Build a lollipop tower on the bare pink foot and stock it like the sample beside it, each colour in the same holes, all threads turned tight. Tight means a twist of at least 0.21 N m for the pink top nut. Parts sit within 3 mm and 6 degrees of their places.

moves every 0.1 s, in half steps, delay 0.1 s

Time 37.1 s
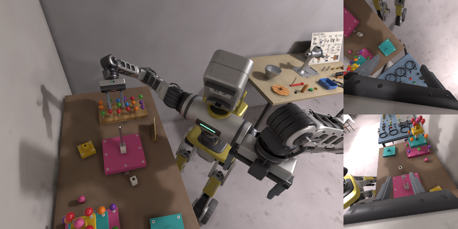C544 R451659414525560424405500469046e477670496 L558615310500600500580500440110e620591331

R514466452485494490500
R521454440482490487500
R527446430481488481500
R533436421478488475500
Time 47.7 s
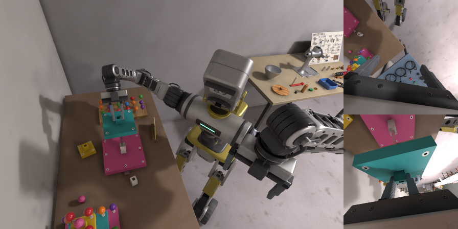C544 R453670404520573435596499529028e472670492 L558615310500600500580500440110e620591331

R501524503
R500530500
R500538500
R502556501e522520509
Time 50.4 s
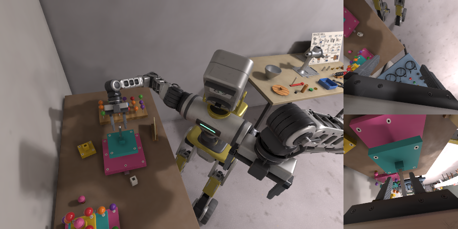C544 R451686414520573435595500530046e484677497 L558615310500600500580500440110e620591331

R498394499e453470485
R499398497e451466481
R501412498e454472479
R501434498
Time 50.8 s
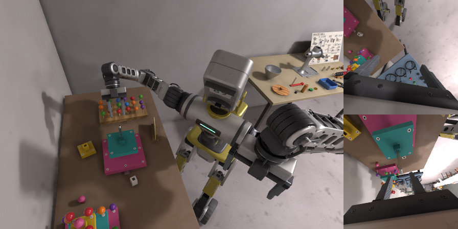C544 R450667414520573435595500530046e474670493 L558615310500600500580500440110e620591331

R498464499
hold
hold
hold
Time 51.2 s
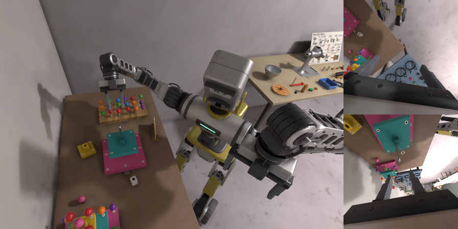C544 R450660414521573435595500530046e471669492 L558615310500600500580500440110e620591331

R500500500
hold
R500492500e500492500 L500492500e500490500
R500478500e500478500 L500478500e500476500
R500462500e498464499 L500462500e500464500
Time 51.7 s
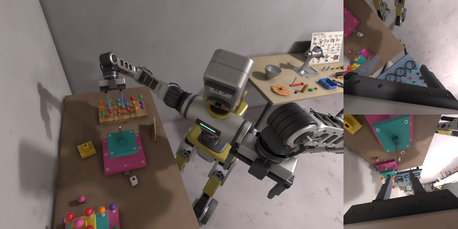C544 R450658414521573435595500530046e471666492 L558613310500600500580500440110e620589331

R500452500e497456498 L500452500e497458501
R500450500e497454498 L500450500e496456502
R500454500e498456499 L500454500e497458501
R500460500e500460500 L500458500e500460500
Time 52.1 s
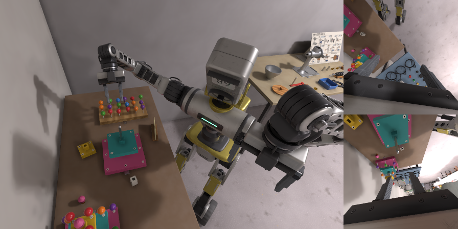C544 R450646414521573435595500530046e471657491 L558601310500600500580500440110e619579331

R500462500e500460500 L500460500e500460500
R500462500e502460501 L500462500e502460501
R500460500e500460500 L500462500e502460501
R503464499e502462501 L500464500e503460499
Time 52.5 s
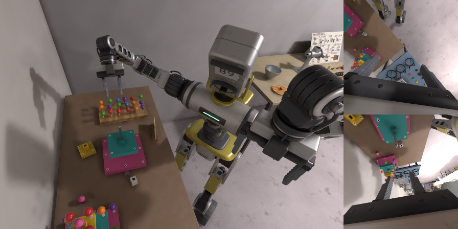C544 R450638414521573435595500530046e471648491 L558594310500600500580500440110e619570331

R501474498e507466504 L500474500e507464497
R500488500 Le506480499
L500498500
hold
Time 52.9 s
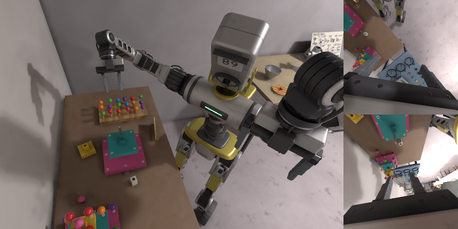C544 R451635414521573435595500530046e472643492 L558591310500600500580500440110e620566331

hold
hold
R509528482508498503500
R517560461516496505500 L500500500
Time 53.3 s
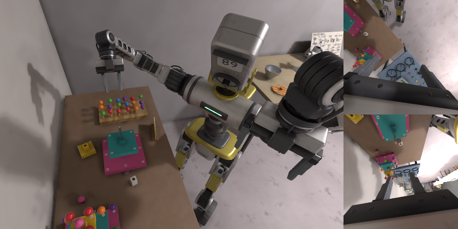C544 R451637413520575437595500531046e472643492 L558590310500600500580500440110e620566331

R523578448520494506500
R525584445524492508500
R526588443522492509500
R526590443522492509500
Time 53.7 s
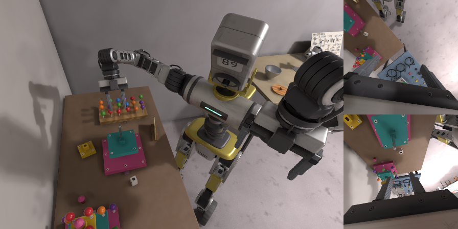C544 R457658399519586453593500536046e468638490 L558590310500600500580500440110e620566331

R526590443522494509500
R526588443524494510500
R526588443524492510500
R526588443521492511500
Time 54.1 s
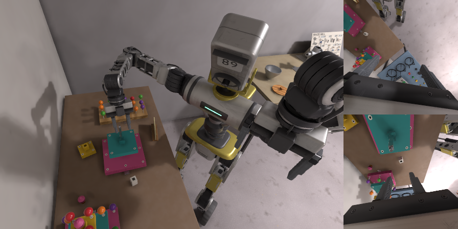C544 R463678387514594470591499542046e456630478 L558590310500600500580500440110e620566331

R524588442521492511500e441470395
R524586442521494511500e445474376
R523584441523494512500e453480367
R523586444523492512500e468496359
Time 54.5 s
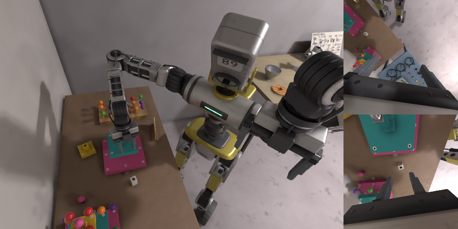C544 R468694376508599486589499546046e444625451 L558590310500600500580500440110e620565331

R523588444520492513500e483510357
R521586447519494512500e497520366
R515576465512496507500e506524404
R508564484505498503500
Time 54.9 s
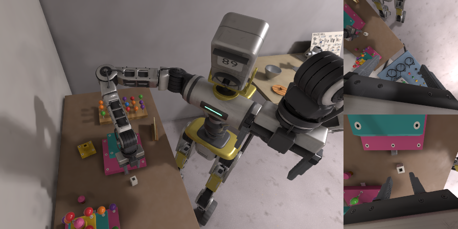C544 R472713365501600500587499550046e442628424 L558590310500600500580500440110e620565331

R500536496
R499510497
hold
hold
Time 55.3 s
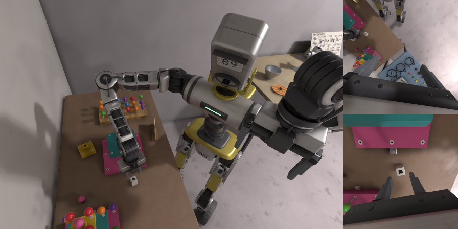C544 R473718364501600500586499550046e443631422 L558590310500600500580500440110e620566331

hold
hold
R500518500
R500538500
R500548500
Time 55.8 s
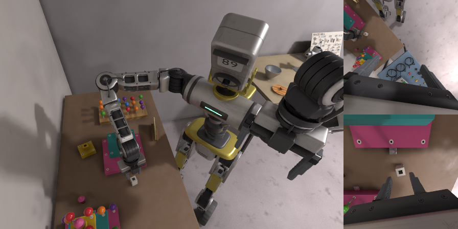C544 R473722364501600500586499550046e443633421 L558590310500600500580500440110e620566331

R499548502
R500546500
R500540500
R500524500
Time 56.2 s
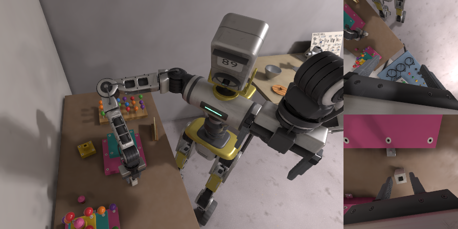C544 R472732364501600500586499550046e444638418 L558590310500600500580500440110e620566331

hold
hold
hold
R500500500500500500460
R500500500500500500460
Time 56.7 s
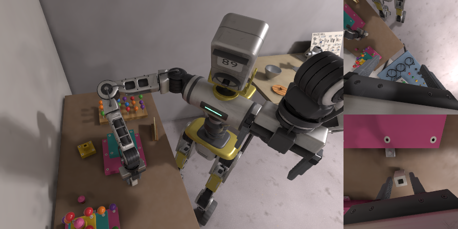C544 R472733364501600500586499550045e444639418 L558590310500600500580500440110e620566331

R500500500500500500469
hold
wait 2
R499468502
R498434503e492460521
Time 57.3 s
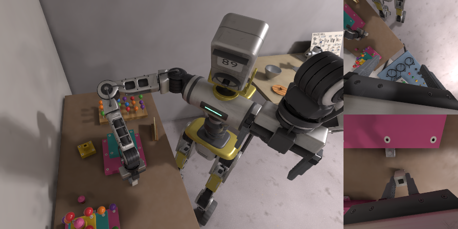C544 R473732365501600500586499550027e444637419 L558590310500600500580500440110e620566331

R492414514500504500500e491452532
R489408526502506501500e490452550
R485404531500508500500e495456561
R484404533500508500500e498460563
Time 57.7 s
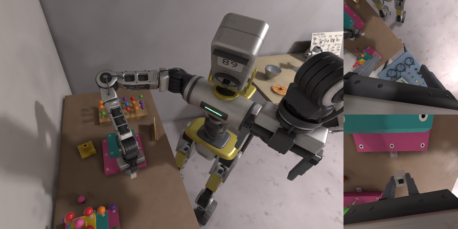C544 R471713368500600500588500548027e442627429 L558590310500600500580500440110e620565331

R484406533502508501500e501464562
R484404533503508499500e504466561
R483404534501508498500e509474557
R483406534500508500500e511478559
